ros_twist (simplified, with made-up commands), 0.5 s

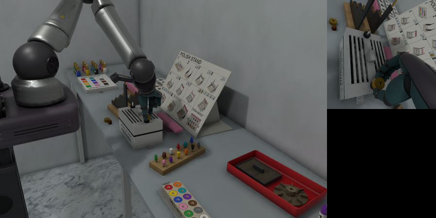R 419 53 128, 0 0 -100, 62 78 0, 19, tips 14 28 124, 24 62 125, 6 62 125, -10 43 56, -22 42 51. Base. Camera -23 -860 599, 45 80 -40, 87 -49 1

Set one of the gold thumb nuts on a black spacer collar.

twist: {linear: {x: -0.001, y: 0.000, z: 0.000}, angular: {x: 0.00, y: 0.00, z: -1.97}}
gripper: {position: 0.004}
thumb: {thumb_x: 0.000, thumb_y: 0.000, thumb_z: 0.000}
index: {index_x: 0.000, index_y: 0.000, index_z: 0.000}
middle: {middle_x: 0.000, middle_y: 0.000, middle_z: 0.000}
ring: {ring_x: 0.000, ring_y: 0.000, ring_z: 0.000}
little: {little_x: 0.000, little_y: 0.000, little_z: 0.000}
cmd_vel: {linear: {x: 0.000, y: 0.000}, angular: {z: 0.000}}
